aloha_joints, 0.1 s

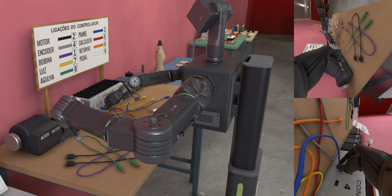R joints 62 51 -76 85 102 -28 -92, 629 -193 50, 71 3 -71, -2 100 3, 0, tips 15 29 105, 15 43 106, 5 37 53, -8 34 48, -18 34 44. L joints 129 95 -128 109 -55 58 77, 448 370 168, 57 -5 -82, 8 100 0, 17, tips 13 -18 105, 13 -60 106, 6 -36 62, -8 -33 56, -18 -33 50. Torso joints 710. Base. Camera -175 1148 652, 37 -87 -33, -92 -40 2
[2.254, 1.660, -2.240, 1.895, -0.967, 1.006, 1.343, 0.22, 0.013, -0.018, 0.105, 0.013, -0.060, 0.106, 0.006, -0.036, 0.062, -0.008, -0.033, 0.056, -0.018, -0.033, 0.050, 1.082, 0.889, -1.321, 1.486, 1.774, -0.490, -1.600, 0.00, 0.015, 0.029, 0.105, 0.015, 0.043, 0.106, 0.005, 0.037, 0.053, -0.008, 0.034, 0.048, -0.018, 0.034, 0.044, 0.710, 0.000, 0.000, 0.000]

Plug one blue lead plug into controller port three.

[2.254, 1.658, -2.241, 1.894, -0.966, 1.005, 1.343, 0.22, 0.013, -0.018, 0.105, 0.013, -0.060, 0.106, 0.006, -0.037, 0.061, -0.008, -0.033, 0.056, -0.018, -0.033, 0.050, 1.074, 0.901, -1.320, 1.502, 1.767, -0.479, -1.598, 0.00, 0.014, 0.047, 0.099, 0.017, 0.026, 0.099, 0.005, 0.037, 0.053, -0.008, 0.034, 0.048, -0.018, 0.034, 0.044, 0.710, 0.000, 0.000, 0.000]
